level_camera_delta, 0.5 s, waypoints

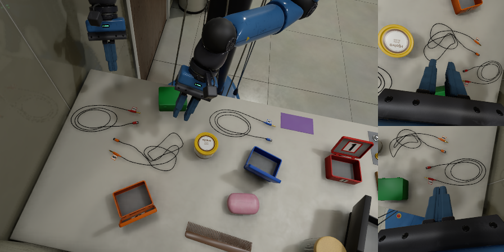R -167 569 477, 8 83 -56, -98 -3 -19, 0. L 29 590 345, -31 87 -38, -95 -27 15, 20. Base. Camera 714, 7 89 46, 100 -8 0

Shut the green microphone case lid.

R500500500500500500505 L499546491532444493500
